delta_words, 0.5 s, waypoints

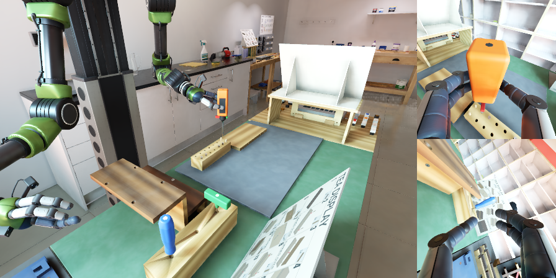R -308 360 341, 100 5 -1, 4 -93 -37, 31, tips 0 -24 146, 12 23 147, -12 24 147. L 52 294 868, 92 39 -9, -9 0 -100, 35, tips 0 25 144, 12 -27 146, -12 -27 146. Base. Camera 534, -1 46 89, 100 1 0

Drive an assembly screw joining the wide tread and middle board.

R right 7 down 31 away 129 tipnear 20 ccw 18 tipright 6 open 1t500499500i500501500m500500500 L up 1 close 15t500462480i500537483m500538482 B500500500
